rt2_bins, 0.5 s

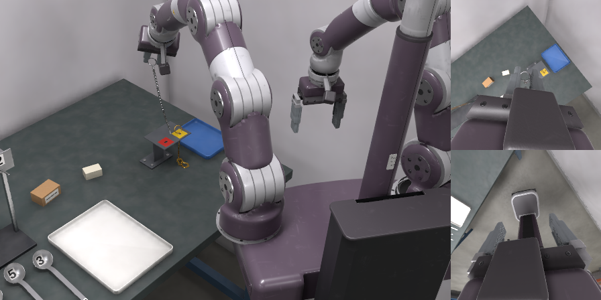R 347 -51 1195, 0 0 -100, 0 -100 0, 94. L 627 301 1250, 61 9 -79, -12 -97 -20, 23. Camera -795 469 2065, 76 -20 -61, -22 -97 4

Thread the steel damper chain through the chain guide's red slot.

0 128 128 128 128 128 128 0 136 110 126 128 128 128 255
